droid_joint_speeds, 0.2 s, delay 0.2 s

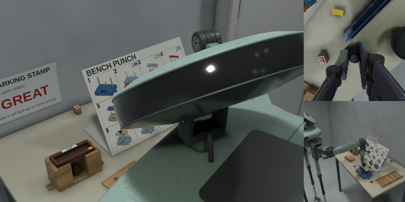R joints 104 103 -80 71 100 -102 -149, 467 -552 934, 2 1 -100, -87 -49 -3, 15. Torso joints 590. Base. Camera -39 367 1657, 51 -66 -55, -80 -60 -1

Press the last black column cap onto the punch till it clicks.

[0.01, -0.05, -0.02, 0.03, -0.03, 0.03, 0.01, 0.93, 0.000, 0.000, 0.000, 0.00]
